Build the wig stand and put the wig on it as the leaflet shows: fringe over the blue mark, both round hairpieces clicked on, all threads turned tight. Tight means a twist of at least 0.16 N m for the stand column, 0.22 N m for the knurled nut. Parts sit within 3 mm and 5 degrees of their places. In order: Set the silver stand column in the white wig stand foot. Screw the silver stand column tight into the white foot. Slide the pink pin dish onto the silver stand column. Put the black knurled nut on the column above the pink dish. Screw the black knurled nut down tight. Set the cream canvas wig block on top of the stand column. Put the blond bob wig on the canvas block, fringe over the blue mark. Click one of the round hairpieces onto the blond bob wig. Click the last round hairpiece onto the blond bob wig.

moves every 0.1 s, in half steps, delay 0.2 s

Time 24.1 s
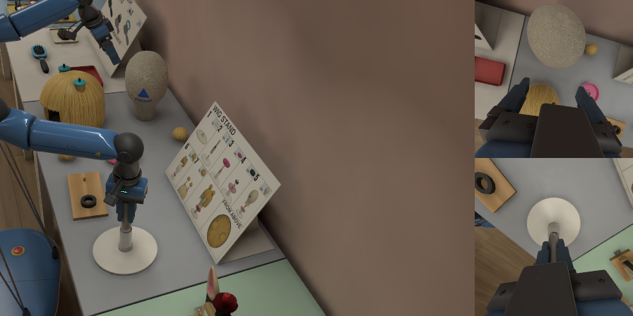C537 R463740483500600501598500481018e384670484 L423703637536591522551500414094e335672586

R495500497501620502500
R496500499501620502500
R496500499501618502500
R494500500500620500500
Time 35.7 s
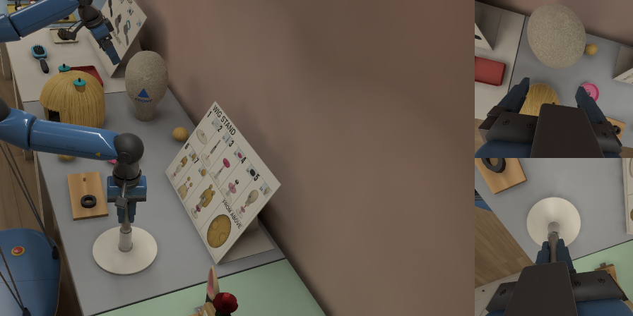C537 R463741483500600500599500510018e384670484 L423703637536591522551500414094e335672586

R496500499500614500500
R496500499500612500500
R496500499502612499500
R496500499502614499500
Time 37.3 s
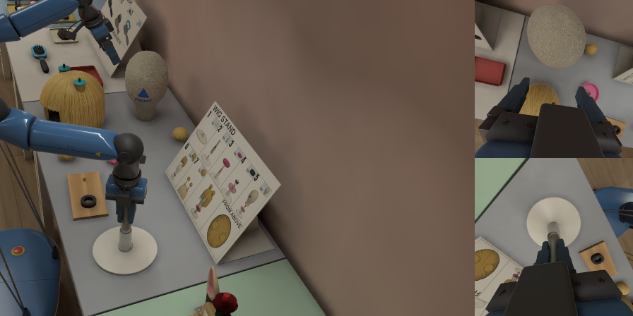C537 R463741483500600500401500513018e384670484 L423703637536591522551500414094e335672586

R496500499500612500500
R496500499500598500500
R497500499498582501500
R497500499498566501500
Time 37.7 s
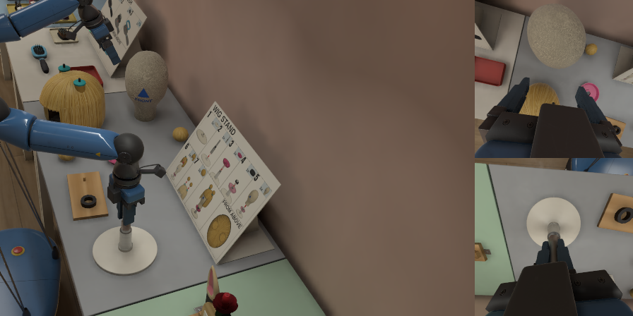C537 R463741483500600500442500581018e384670484 L423703637536591522551500414094e335672586

R498500501500548500500
R500500500499526498500
R500500500499510498500
hold
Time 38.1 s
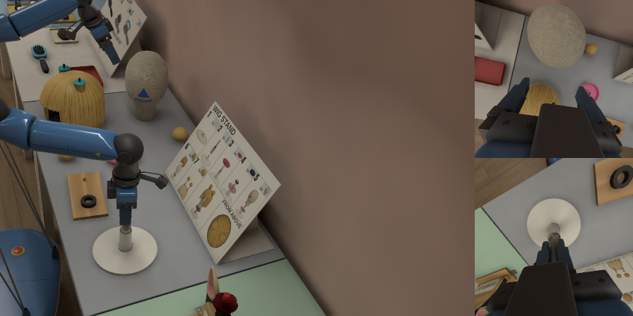C537 R463741483499600500480500598018e384670484 L423703637536591522550500414094e335672586

hold
R500500500500502500533
hold
hold
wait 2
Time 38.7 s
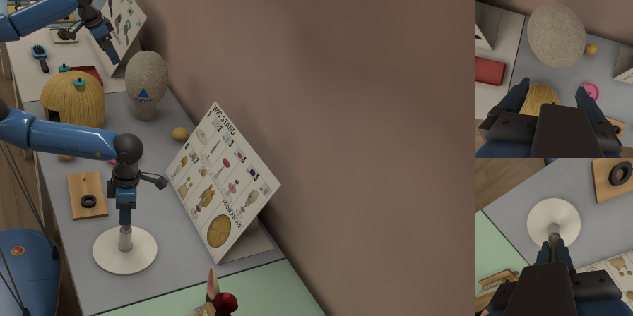C537 R463741483499600500482500598023e384670484 L423703637536591522551500414094e335672586

hold
hold
hold
R500482500 L501510479496492499491
R500462500 L504524453489484497471
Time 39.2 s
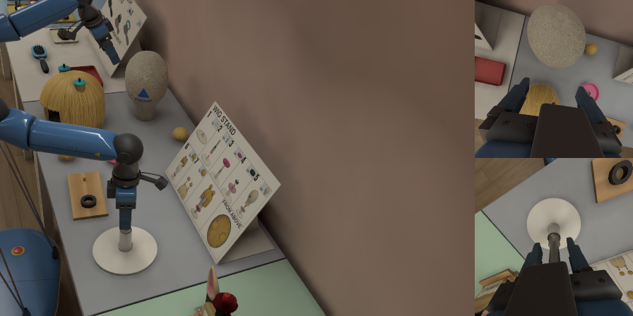C537 R463741483499600500483500599051e384670484 L423703637536591522551500414094e335672586

R500440500 L505540423484474497500
R499422498500498500500 L504552402479466494460
R503418495499496496500 L499558399477466493460
R505428488498494494500 L496558409477468493460
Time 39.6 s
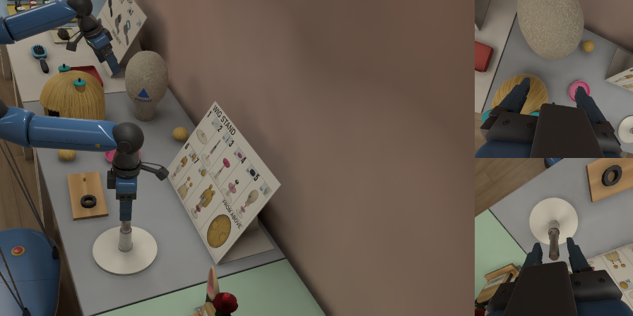C537 R463731483500600500483500598051e383671484 L424710624535592519563492423084e331672585

R509450470498494492500 L492552423477472493462
R514470447499496492500 L488548437479474492466
R519484420498498494500 L483550440480474492500
R521492403499502496500 L478556440480472492500
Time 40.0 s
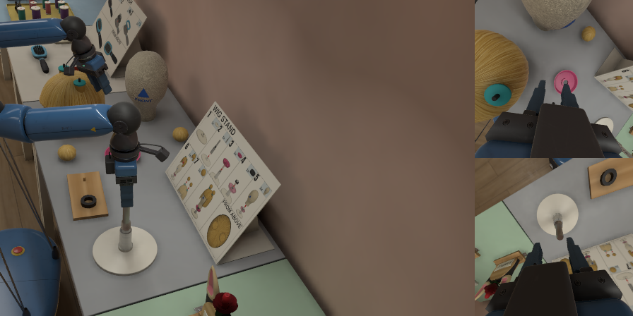C537 R464717478505600499479502598051e382671483 L422722606536593512578477442027e323671586

R523498396501504502500 L474570431477464488500
R521500396500504506500 L476582426472456484500
R519500403501504508500 L491592440469450481500
R517500417501504508500 L511592461469448481500
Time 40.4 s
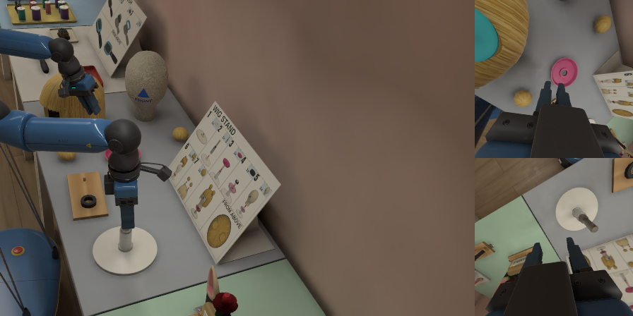C537 R469716457506600499480502598051e388669478 L417737592540591507588464469014e316669590

R514500439500502506500 L523572480479464486500
R508500460499502504500 L525550494489482491500
R503498478 L515526501
R500498494
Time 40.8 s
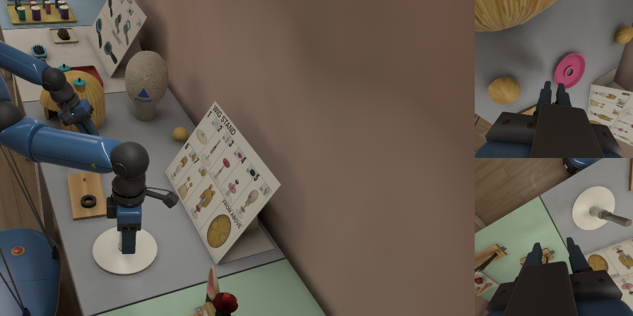C537 R472716440500600500482500598051e397665471 L420754584549587504587451504014e318669593

R498498501
hold
hold
hold
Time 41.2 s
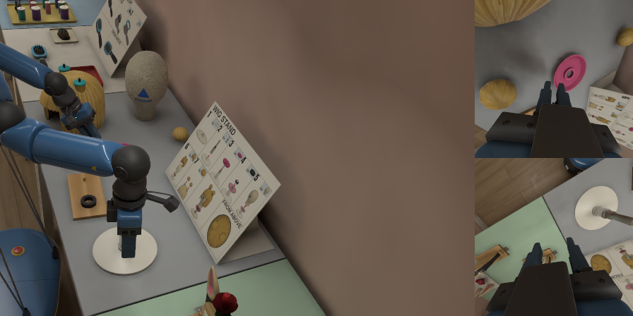C537 R472716438500600500483500598051e399665470 L421756584550586504586450506014e320670593

L511516501
L521532501
L528544503
L528550503
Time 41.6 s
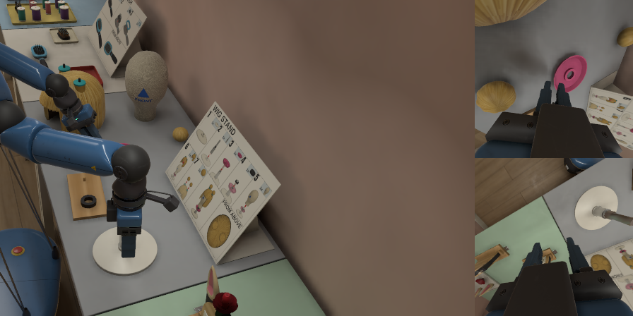C537 R472716439500600499483501598051e399665470 L422759584550586504586450506014e322670593

L524540503498500501500
L515526501
L507512502
hold
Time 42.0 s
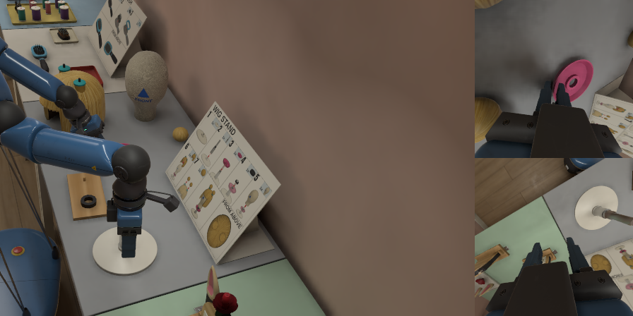C537 R472716439500600499483501598051e399665470 L428768585550587503586450506014e332672591

hold
L497500499500500500486
hold
L500500500
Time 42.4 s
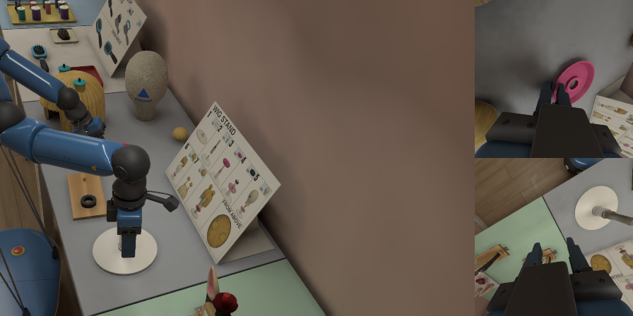C537 R472716439500600499483501598051e399665470 L428769585550587503586450506014e334672590

hold
hold
hold
L500496500
L500478500
